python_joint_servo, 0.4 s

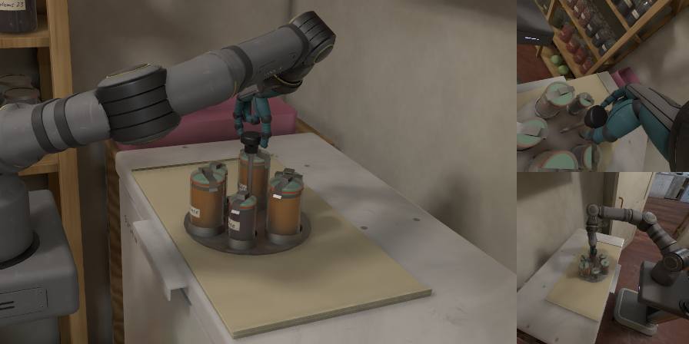R joints -134 -70 -89 71 -35 90 -78, 500 57 178, 0 0 -100, -30 95 0, 32, tips 12 9 105, 13 70 105, 5 37 62. Torso joints 554. Base. Camera 71 -927 562, 38 84 -39, 92 -39 5
arm.servo_j([-2.342, -1.224, -1.550, 1.247, -0.608, 1.570, -1.365])
arm.gripper.move(0.032)
arm.move_thumb(0.012, 0.009, 0.105)
arm.move_index(0.013, 0.070, 0.105)
arm.move_middle(0.005, 0.037, 0.062)
torso.move(0.554)
base.move(0.000, 0.000, 0.000)

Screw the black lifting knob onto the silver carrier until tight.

arm.servo_j([-2.325, -1.219, -1.550, 1.271, -0.608, 1.541, -1.333])
arm.gripper.move(0.007)
arm.move_thumb(0.012, 0.020, 0.105)
arm.move_index(0.013, 0.057, 0.105)
